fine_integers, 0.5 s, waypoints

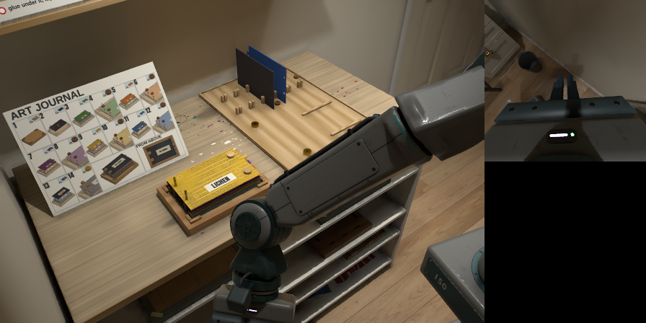R 615 24 223, 32 52 -79, 85 -53 -1, 7. Base. Camera 679 279 863, -22 -72 -66, -94 33 -5
61497,2423,22295,-23623,-13083,-8007,681,0,0,0

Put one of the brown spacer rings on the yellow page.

61459,2349,22328,-23624,-13086,-8026,840,-13957,1763,-2583
